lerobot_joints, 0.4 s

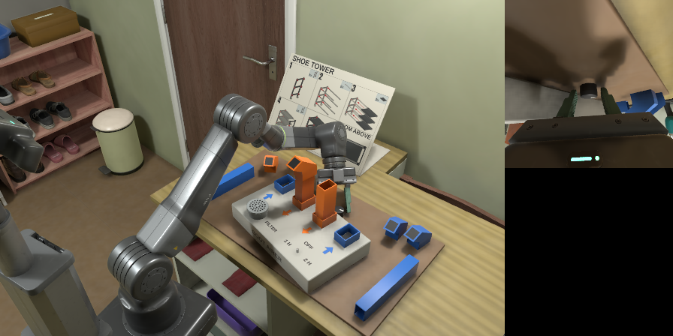R joints 14 60 58 -33 95 -42, 557 -304 30, -59 -41 -69, 57 -82 0, 44. Torso joints 393. Base. Camera -361 -626 956, 65 44 -62, 53 -85 -5
{"j1.pos": 14.0, "j2.pos": 60.4, "j3.pos": 57.8, "j4.pos": -32.9, "j5.pos": 95.2, "j6.pos": -41.9, "grip.pos": 40, "t1.pos": 392.6, "forward.pos": 0.0, "left.pos": 0.0, "turn_left.pos": 0.0}

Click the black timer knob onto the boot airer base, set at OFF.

{"j1.pos": 13.9, "j2.pos": 60.2, "j3.pos": 58.2, "j4.pos": -32.9, "j5.pos": 94.8, "j6.pos": -41.5, "grip.pos": 19, "t1.pos": 392.6, "forward.pos": 0.0, "left.pos": 0.0, "turn_left.pos": 0.0}
